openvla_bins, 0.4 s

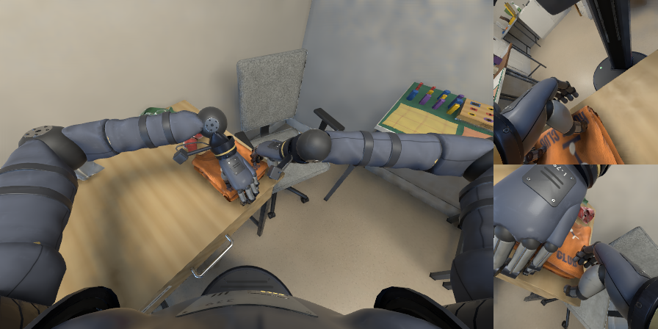R 55 13 569, -4 56 82, -68 -62 39, 55, tips 15 12 124, 21 82 125, 4 82 126, -12 82 122, -28 84 109. L -32 86 516, -4 57 82, -68 -62 40, 55, tips 15 -12 124, 21 -81 125, 4 -82 125, -12 -82 122, -28 -84 109. Base. Head 0 52. Camera 1327, 0 -61 -79

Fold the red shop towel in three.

128 119 115 128 128 128 145 128 128 128 128 128 128 128 128 128 128 128 128 128 128 128 128 118 116 128 128 128 144 128 128 128 128 128 128 128 128 128 128 128 128 128 128 128 128 128 128 128 128
